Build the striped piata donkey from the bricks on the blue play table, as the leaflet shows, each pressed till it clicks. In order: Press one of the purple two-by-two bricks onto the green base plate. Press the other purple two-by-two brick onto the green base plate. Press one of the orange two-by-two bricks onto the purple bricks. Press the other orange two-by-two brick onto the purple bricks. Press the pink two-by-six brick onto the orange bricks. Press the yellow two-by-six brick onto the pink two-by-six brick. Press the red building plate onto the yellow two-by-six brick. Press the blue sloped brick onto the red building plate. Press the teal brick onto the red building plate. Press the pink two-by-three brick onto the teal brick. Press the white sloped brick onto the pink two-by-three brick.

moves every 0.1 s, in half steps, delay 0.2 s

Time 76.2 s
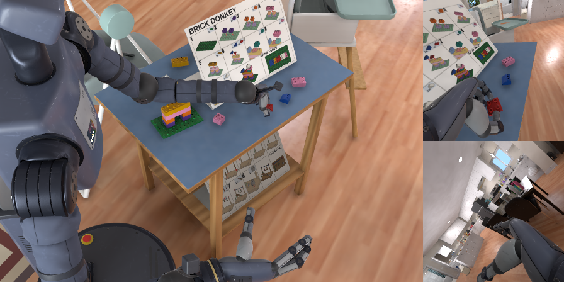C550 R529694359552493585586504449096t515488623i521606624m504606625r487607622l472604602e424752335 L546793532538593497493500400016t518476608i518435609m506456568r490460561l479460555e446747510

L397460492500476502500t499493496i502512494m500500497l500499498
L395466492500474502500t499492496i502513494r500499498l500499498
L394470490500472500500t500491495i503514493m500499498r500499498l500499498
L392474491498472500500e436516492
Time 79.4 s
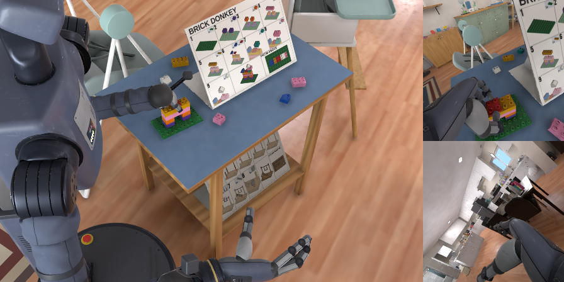C550 R529694359552493585586504449096t515488623i521606624m504606625r487607622l472604602e424752335 L468782526534592520552499415017t518477607i517435609m506455563r490457556l478458551e386756496

Lt498492496i502513494
L500506502500500500500t498491496
Li503514494
Lt499491495
Lt499493497i502511495
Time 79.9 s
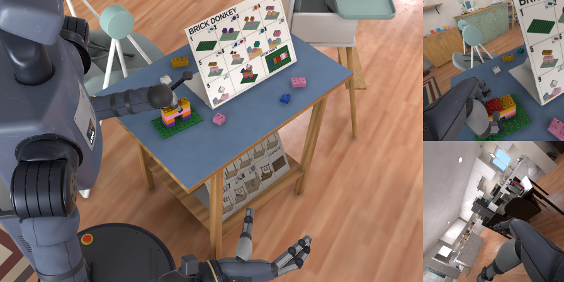C550 R529694359552493585586504449096t515488623i521606624m504606625r487607622l472604602e424752335 L468782526535592520552499415016t518476608i517435609m506455563r490457556l478458551e386757496

L500504502t499498499i499504499
L500502502t499501500i499499500
Lt499503500i499498500
Lt499504500i499496500
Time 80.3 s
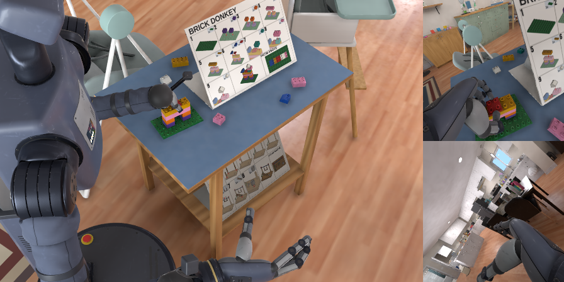C550 R529694359552493585586505449096t515488623i521606624m504606625r487607622l472604602e424752335 L468782526535592520552499415016t518476608i518435609m506455563r490457556l478458551e386757496

Lt499505500i499496500
Lt498506500i499492499m500501505r500501504l501502503
L500494500t499502499m500502507l500501503
L501488498t500499499m500502508r500502507l501502505
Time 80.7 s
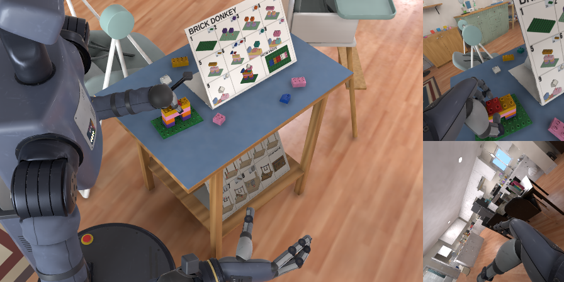C550 R529694359552493585586504449096t515488623i521606624m504606625r487607622l472604602e424753335 L468782526534592520552499415023t517481608i517430609m506455563r490457556l478458551e386757496

L509484487500498500500m500500506r500501504l500501503
L516484475499498502500m500499504l500500502
L521490470499498504500r500500502l501501503e535510491
L520498472499498504500m500500502r500500502l501501503e531508492
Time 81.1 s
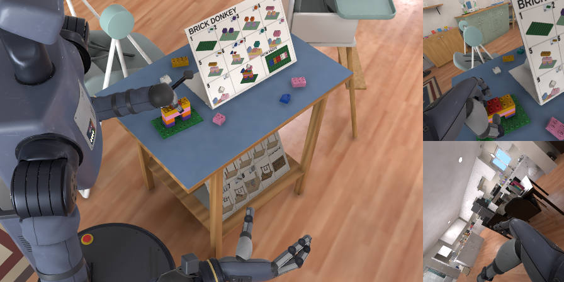C550 R529694359552493585586504449096t515488623i521606624m504606625r487607622l472604602e424752335 L469780524534592520553499415026t517482607i516425608m506457572r490459562l478460556e387757495

L512508482m500500501r500500502
L502514493r500500502l500500502
L500514498
L498512500
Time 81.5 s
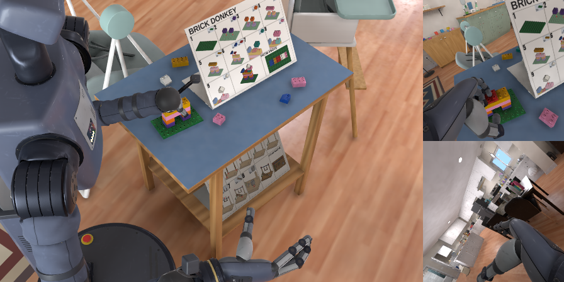C550 R529694359552493585586505449096t515488623i521606624m504606625r487607622l472604602e424752335 L472780519532593520553500415026t517481607i516425608m506457574r490459565l479461559e393759493

L500514500
L500518500i499500501
L500522500
L500526500
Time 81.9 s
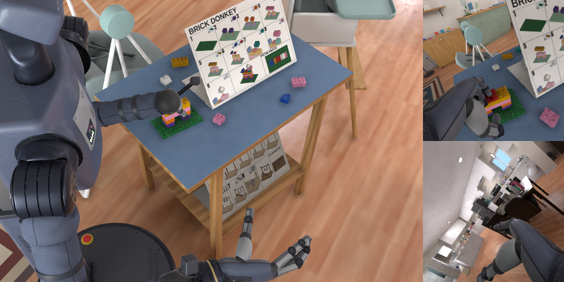C550 R529694359552493585586504449096t515488623i521606624m504606625r487607622l472604602e424752335 L472781520532592521554501416025t517481607i517425606m506457574r490459566l479461560e393759492

L500530498
L500532498i498499503
L500532498i498500504
L500530498
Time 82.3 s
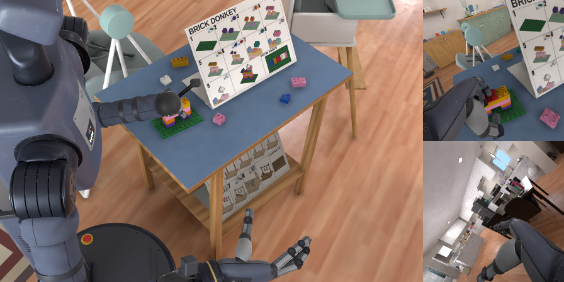C550 R529694358552493585586504449096t515488623i521606624m504606625r487607622l472604602e424752335 L472782520531592523554503416025t517481607i518425605m506457574r490459566l479461560e393759492

L500512498i497500506
L500492498i497499506e499500504
L500474500
L498460500e509502494
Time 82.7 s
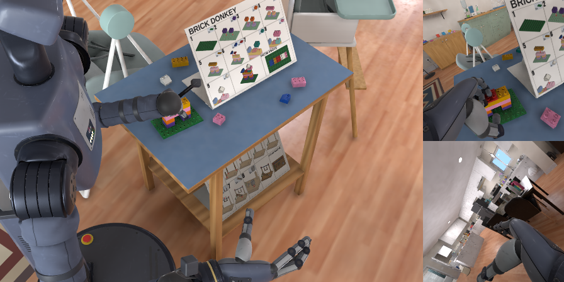C550 R529694359552493585586505449096t515488623i521606624m504606625r487607622l472604602e424752335 L472781520531593522553503415025t517481607i517425608m506457574r490459566l479461560e393759492

L498468499i500501498e507502488
Li500501497
hold
Li500500499
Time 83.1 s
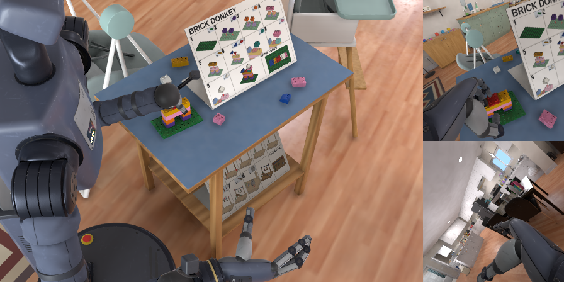C550 R529694359552493585586504449096t515488623i521606624m504606625r487607622l472604602e424753335 L471775519532593520553500415026t517481607i516425610m506457574r490459566l479461560e395759492

L500500502
hold
Lt500500501i500499502
Lt501504508i499493510
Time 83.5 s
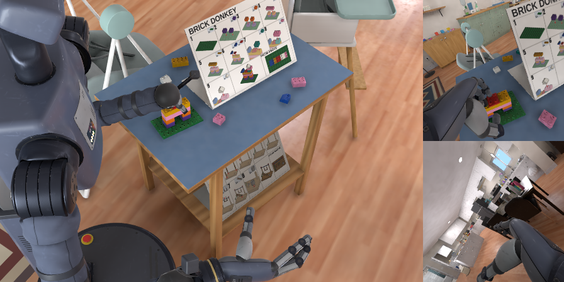C550 R529694359552493585586504449096t515488623i521606624m504606625r487607622l472604602e424753335 L472775519532593520553500415025t517481607i516425608m506457574r490459566l479461560e395759492

Lt501514516i498481516
Lt498525515i499476513
Lt498526508i500481506
Lt500518501
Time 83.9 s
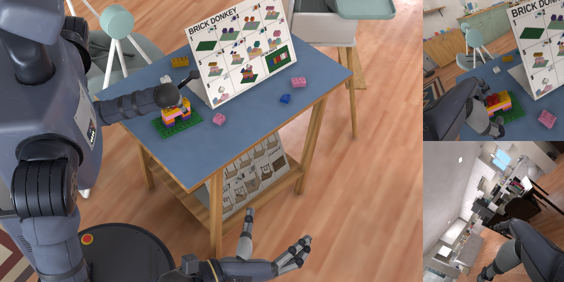C550 R529694359552493585586504449096t515488623i521606624m504606625r487607622l472604602e424753335 L472775520532593520553500415041t518490619i514411622m506457574r490459566l479461560e395759492

Lt500508499i501495499
hold
hold
Lt499500500
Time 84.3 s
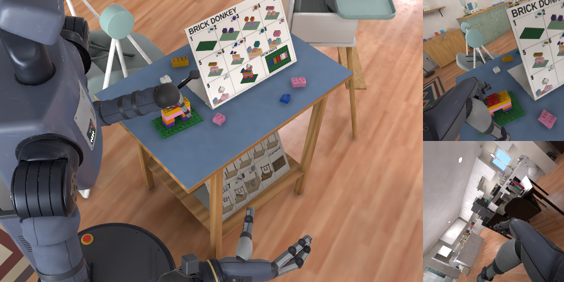C550 R529694359552493585586504449096t515488623i521606624m504606625r487607622l472604602e424753335 L472775519532593520553500415070t516512623i515397625m506457574r490459566l479461560e395759492

L504500501t499489502i499506501
L519496510500504500500t499483502i499512501
L538494519501508498500t500484501
L558500526502514493500t500489500i500505499
L573508529506520490500t500491500i500506499e530498529
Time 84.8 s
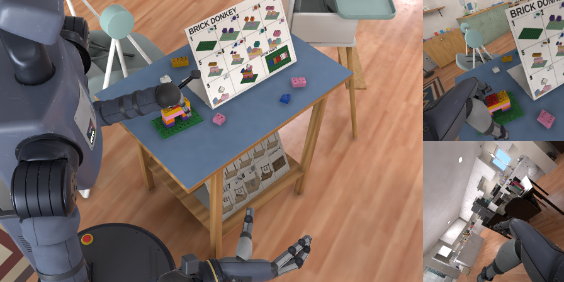C550 R529694359552493585586504449096t515488623i521606624m504606625r487607622l472604602e424753335 L473775520532593520552500415058t515503625i515404627m506457574r490459566l479461560e396759492

L583518524507524486500t500498500i501504500e523496533
L585526515508528482500t501488499i501508500m500500499r500500499l500500499e514496529
L580526513509528477500t500498500i500502500m501500500r500500501l501500500e505496526
L575522512508528475500i500503500m500500501e503494528
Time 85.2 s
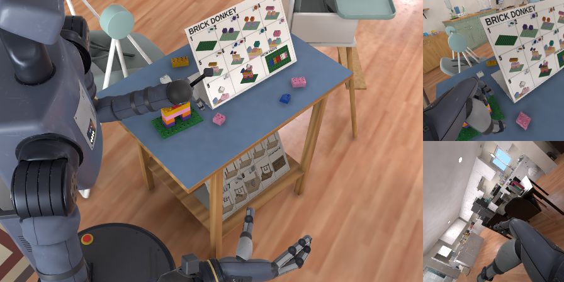C550 R529694359552493585586504449096t515488623i521606624m504606625r487607622l472604602e424752335 L489776526541590518541500409041t515491625i515413626m506457574r490459566l479461560e403759498

L576518514504528476500m500500501r500500501e506492531
L577514519503530479500e512490538
L583512526502532483500e522488544
L587510531501534489500e534484551
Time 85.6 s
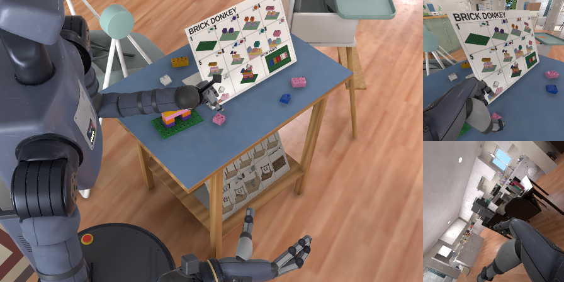C550 R529694359552493585586504449096t515488623i521606624m504606625r487607622l472604602e424752335 L506781528558581512521500402036t515488625i515417626m506457575r490459566l479461560e405758504

L590506535501536496500e547478556
L592506538500536502500e561474559
L593506542500536508500e573468558
L594508544501534510500e579460552
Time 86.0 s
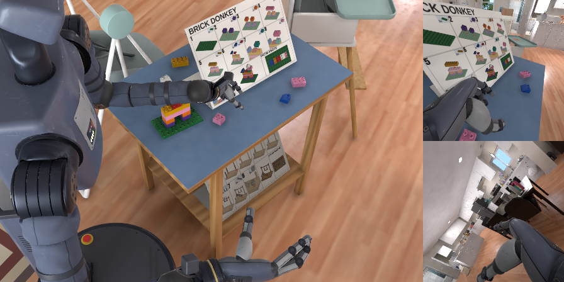C550 R529694359552493585586504449096t515488623i521606624m504606625r487607622l472604602e424752335 L525783534565576498497500400037t515488625i515417626m506457575r490459566l479461560e413755514

L593512548502532510500e584456544
L588516552504530507500e583454534
L579520552501526504500e580456523
L569522544500520500500e575458512
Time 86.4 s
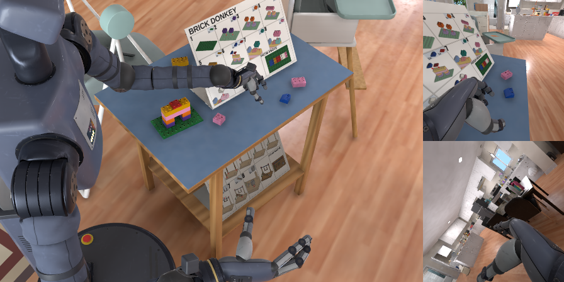C550 R529694359552493585586504449096t515488623i521606624m504606625r487607622l472604602e424752335 L545785542558580483472500404037t515488625i515417626m506457575r490459566l479461560e430747524

L552524532500514500500
L534522518500508500500
hold
L502504501
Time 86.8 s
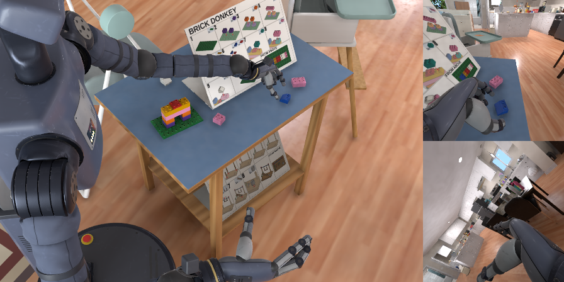C550 R529694359552493585586504449096t515488623i521606624m504606625r487607622l472604602e424752335 L560790551553581475458500409037t515488625i515417626m506457575r490459566l479461560e445738527

hold
hold
L507510496502500500500t500496500i500504500
L513520495
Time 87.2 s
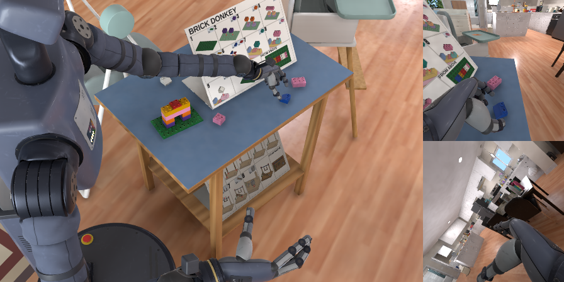C550 R529694359552493585586504449096t515488623i521606624m504606625r487607622l472604602e424752335 L562792552553581474457500410037t515488625i515417626m506457575r490459566l479461560e448737526

L516524492t500495500i500504500
L515524494t500496500i500505500
L513520493t500496500i500506500
L509512496t500496500i500506500
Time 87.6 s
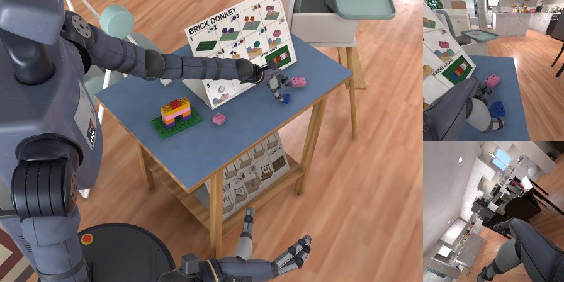C550 R529694359552493585586505449096t515488623i521606624m504606625r487607622l472604602e424752335 L564795551553581475456500410031t515485625i515421626m506457575r490459566l479461560e452736524

L503506497t500496500i500507500
Lt500495500i500507500
Lt500495500i500507500
Lt500495500i500507500
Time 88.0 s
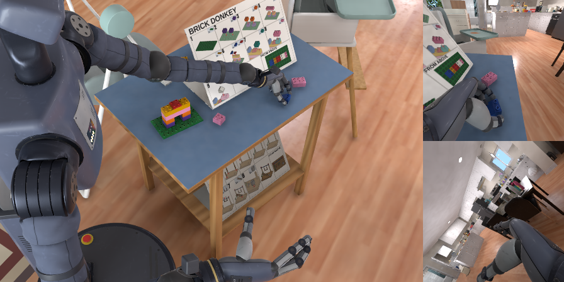C550 R529694359552493585586505449096t515488623i521606624m504606625r487607622l472604602e424752335 L566798550553581475456500410023t515480625i515428626m506457575r490459566l479461560e456735521

Lt500498499
Lt501487497i502514496m500500498r500500498l500500499
Lt502473492i504526490m500500497r500500497l500500497
Lt503463486i506534483m500500497
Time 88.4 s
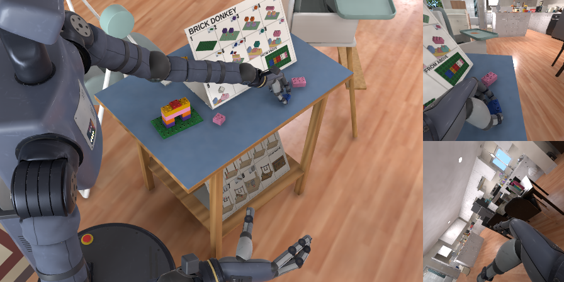C550 R529694359552493585586504449096t515488623i521606624m504606625r487607622l472604602e424752335 L566798550553581475457500410017t515477625i515434627m506457575r490459566l479461560e456735521

Li506532484m500500497r500500497l501500497
Lt504462485i506534484m500500497r500500497l501500497
L500496500m500500497
L498480500t504463486m500500497r500500497l500500498
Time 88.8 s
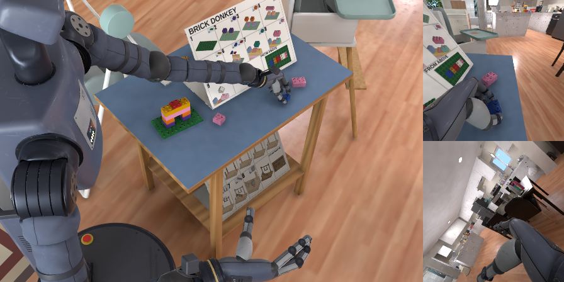C550 R529694359552493585586504449096t515488623i521606624m504606625r487607622l472604602e424752335 L566798550553581475457500410015t515476624i515436625m506456571r490460563l479461557e455735521

L493462498500496500500m500500497r500500497l500500498
L471448491500492500500
L444442483500486500500m500500497r499499497l500499498
L420444477500480500500
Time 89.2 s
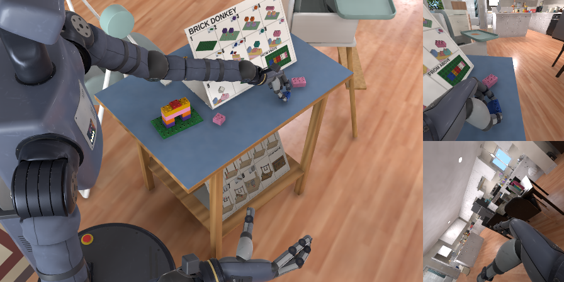C550 R529694359552493585586505449096t515488623i521606624m504606625r487607622l472604602e424752335 L565794550553581476458500409015t514475624i516436626m506456568r491460560l479461554e453736522

L408450470500476498500t505463485m500500497e408534511
L401460468498474499500m500499498r500499499l500499499
L399468468498474500500
L397474469500472500500
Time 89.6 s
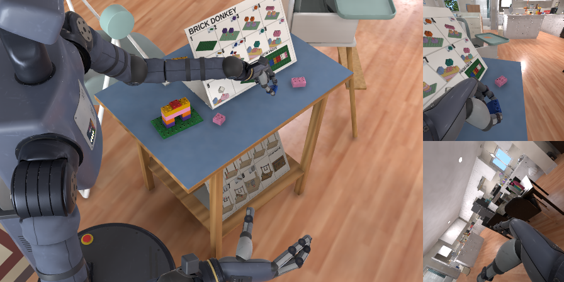C550 R529694359551493585586504449096t515488623i521606624m504606625r487607622l472604602e424752335 L550782546556581483470501404015t514475624i516436626m506456565r490459557l479460552e435744526

L396476467500470500500r500498499l500499499
L396478465498468500500e433522474
L396480465499468502500e437518473
L396484467500468502500e440518466
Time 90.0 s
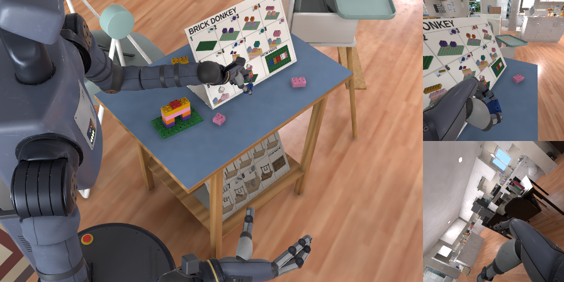C550 R529694359552493585586504449096t515488623i521606624m504606625r487607622l472604602e424752335 L528776540559580495491501400015t514475624i516435626m506455563r490458556l478459551e417750523

L396488467500468500500t506464486i506535483e440516460
L394490465500468500500e440514458
L394490465500468502500e440510458
L394494465499470502500e439504456
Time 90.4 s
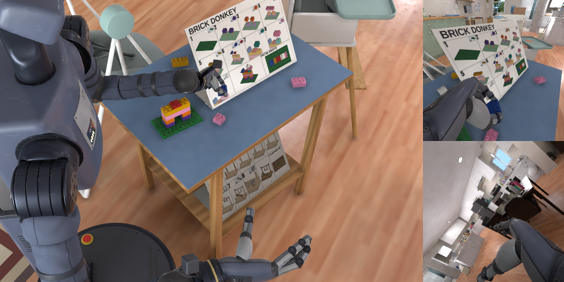C550 R529694359552493585586504449096t515488623i521606624m504606625r487607622l472604602e424753335 L506772533559580509514500401015t515475624i516435626m506455563r490457556l478458550e404754516

L396496465498472500500e433502449
L396500465500472500500e425500426
L396504467500474502500e423492425
L403510469500478502500e423482450
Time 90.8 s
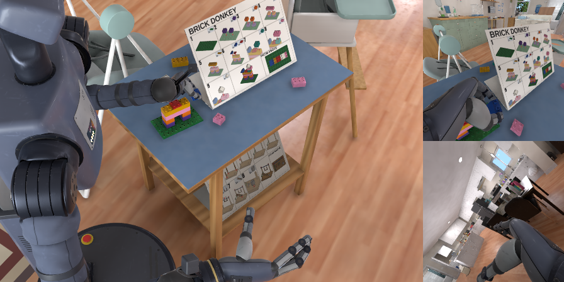C550 R529694359552493585586504449096t515488623i521606624m504606625r487607622l472604602e424752335 L483769527555581521536500407015t517475625i515436626m507455563r490457556l478458550e389755507

L415516474500482502500e431474481
L444526483500488500500e452478492
L471530493500494500500t503464486
L489522497
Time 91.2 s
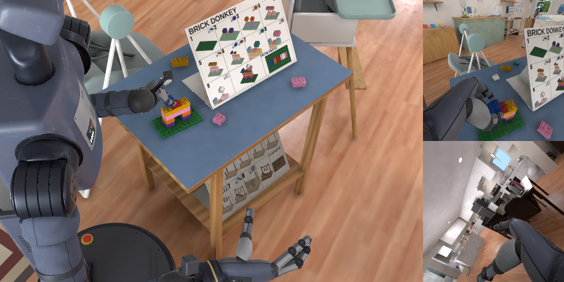C550 R529694359552493585586505449096t515488623i521606624m504606625r487607622l472604602e424752335 L462771521551581530550500414015t517475625i515436626m507455563r490457556l478458550e373751496

hold
hold
L500500500
Lt502464485
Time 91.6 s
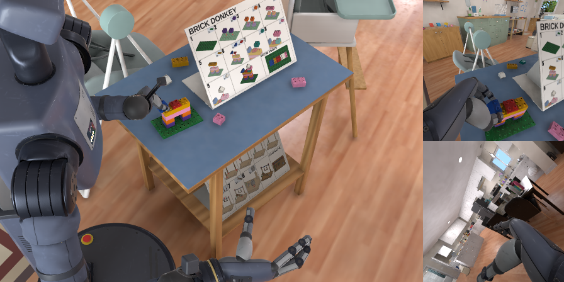C550 R529694359552493585586505449096t515488623i521606624m504606625r487607622l472604602e424752335 L458775520550581531553500415015t517475625i515436626m507455563r490457556l478458550e369749495

L502502500500504502500
L502504500502506501500
L498506499
L498506499
L500504498500502500500
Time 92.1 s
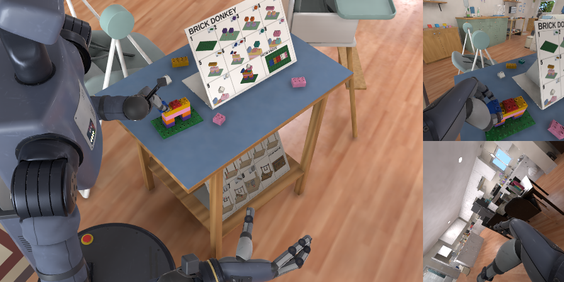C550 R529694359552493585586504449096t515488623i521606624m504606625r487607622l472604602e424752335 L458776520550581531551501414015t516475624i515435626m507455563r490457556l478458550e369749496

L504502499
L504502501
L503502503
L499502504
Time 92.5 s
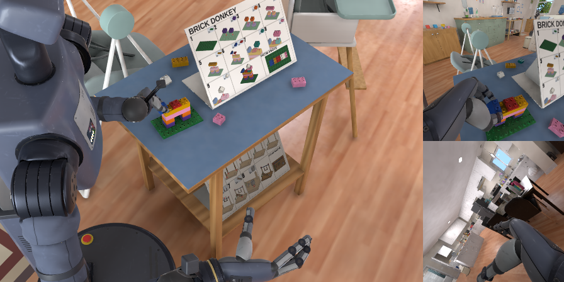C550 R529694359552493585586504449096t515488623i521606624m504606625r487607622l472604602e424752335 L458777519551581531550502413015t516475624i515435626m507455563r490457556l478458550e368749496

L497502503
L496504501
L500506498
L500508498
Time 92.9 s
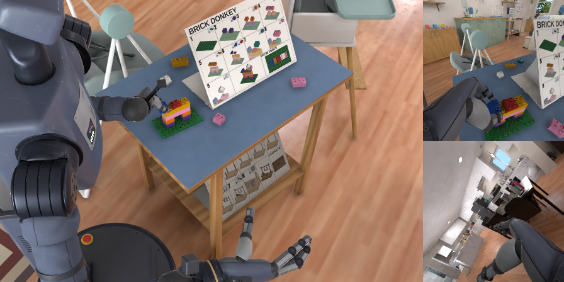C550 R529694359552493585586504449096t515488623i521606624m504606625r487607622l472604602e424752335 L458777520551581531550502413015t516475624i515436626m507455563r490457556l478458550e368749496

L500512500t501464486
L502514500
L500514500
L500514498
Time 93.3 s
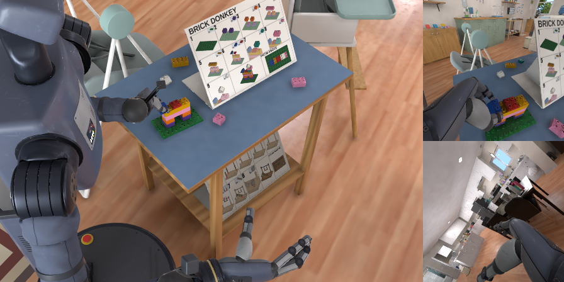C550 R529694359552493585586504449096t515488623i521606624m504606625r487607622l472604602e424752335 L458778520551580531550502413015t516475624i515436626m507455563r490457556l478458550e368748496

hold
L500506500
L500500500
hold
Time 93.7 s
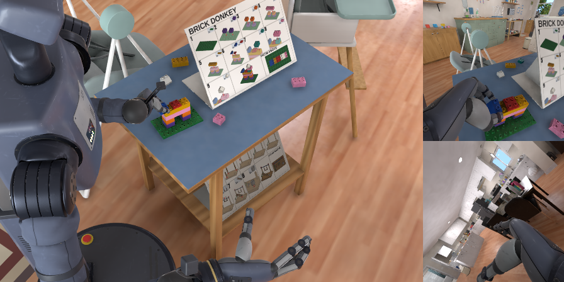C550 R529694359552493585586504449096t515488623i521606624m504606625r487607622l472604602e424752335 L458778520551580531550502413015t517475624i515436626m507455563r490457556l478458550e368748496

hold
hold
L500500500t500481495i503519494
Lt501500500i500501500
Lt500501500i500499500
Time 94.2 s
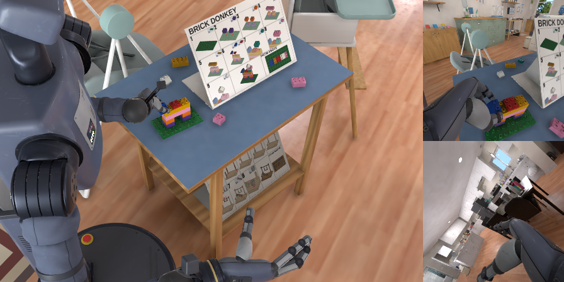C550 R529694359552493585586504449096t515488623i521606624m504606625r487607622l472604602e424752335 L458778520550581531550502413015t516476624i515435626m507455563r490457556l478458550e368749496

Lt500502500i500497500
L502500500t500503500i500497500
Lt500506499i500492499m500500502r500501502l500501501
Lt499507499i500491499m500501505r500504504l501502505
L500498500t499499500i500497500m500500506r500501505l500501504
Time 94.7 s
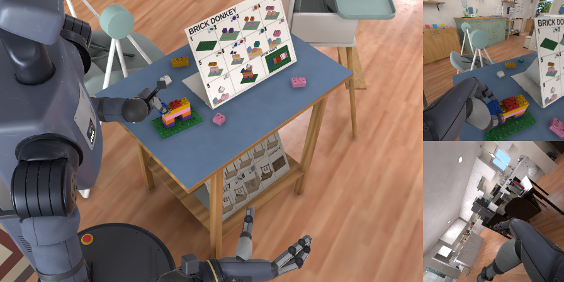C550 R529694359552493585586504449096t515488623i521606624m504606625r487607622l472604602e424752335 L458778520550581531550502413020t516478625i515432626m507455563r490457556l478458550e368749496

L499484502t499505500i500493500m500500506r500501503l501502504e501500510
L500466508500502500500t500505500i500493500m500500506r500499505l500501504e503498518
L506464538500510500500l501501504e497490538
L512472571500516500500m500501503e487476561
